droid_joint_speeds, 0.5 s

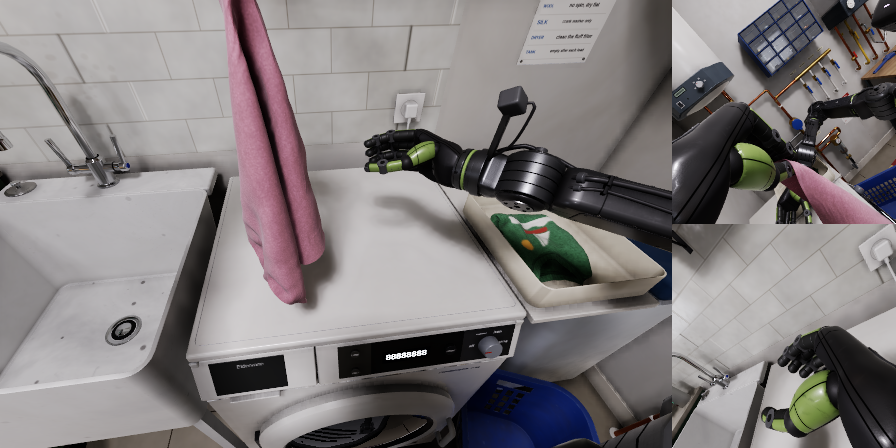R joints 89 85 -87 126 49 -16 126, 494 -220 1079, 37 90 -22, 92 -38 -1, 51, tips 15 14 125, 21 80 126, 4 80 125, -13 80 121, -27 82 110. L joints 112 -2 -35 30 128 -109 -49, 414 -46 1320, -29 -45 -85, 46 71 -53, 0, tips 12 -40 125, 21 -50 126, 4 -51 127, -13 -47 122, -28 -49 110. Torso joints 342. Base. Head -18 42. Camera 102 -28 1317, 71 -23 -67, -31 -95 0

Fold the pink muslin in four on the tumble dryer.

[0.14, -0.03, -0.20, -0.18, 1.76, 0.18, -1.80, 0.49, 0.000, 0.002, 0.000, 0.000, -0.002, 0.000, 0.002, -0.002, 0.000, 0.000, -0.002, 0.000, 0.000, 0.000, 0.000, 0.00, 0.00, 0.00, 0.00, 0.00, 0.00, 0.00, 1.00, 0.000, 0.000, 0.000, 0.000, 0.000, 0.000, 0.000, 0.000, 0.000, 0.000, 0.000, 0.000, 0.000, 0.000, 0.000, 0.000, 0.000, 0.000, 0.000, 0.00, 0.00]
